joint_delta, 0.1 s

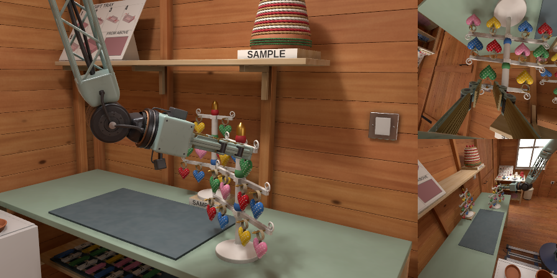R joints 9 35 128 22 -58 -5, 899 -246 316, 85 -45 -28, 48 88 2, 36. Torso joints 157. Base. Camera 81 -736 510, 80 57 -17, 58 -81 1

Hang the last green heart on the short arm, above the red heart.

R496494517503489503500 B500500500
